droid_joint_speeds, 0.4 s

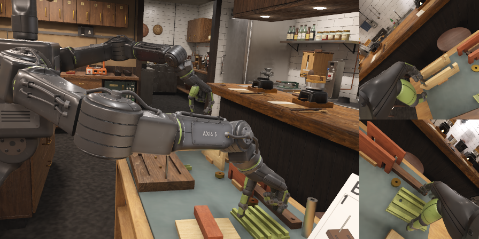R joints 77 60 -88 85 65 -46 31, 588 -361 55, 1 0 -100, 100 5 1, 90, tips 15 -6 125, 24 99 126, 6 99 125, -10 41 66, -21 39 60. L joints 105 32 -100 90 69 -68 64, 596 119 204, 0 0 -100, -100 0 0, 36, tips 15 -21 124, 24 -73 126, 6 -73 125, -10 -40 66, -21 -39 59. Torso joints 425. Base. Camera 179 -949 422, 29 93 -22, 96 -29 7

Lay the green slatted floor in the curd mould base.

[0.00, -0.04, -0.14, -0.06, -0.03, 0.14, 0.06, 0.06, 0.000, 0.000, 0.000, 0.000, 0.000, 0.000, 0.000, 0.000, 0.000, 0.000, 0.000, 0.000, 0.000, 0.000, 0.000, 0.00, 0.00, 0.00, 0.00, 0.00, 0.00, 0.00, 0.63, 0.000, 0.000, 0.000, 0.000, 0.000, 0.000, 0.000, 0.000, 0.000, 0.000, 0.000, 0.000, 0.000, 0.000, 0.000, -0.001, 0.000, 0.000, 0.000]
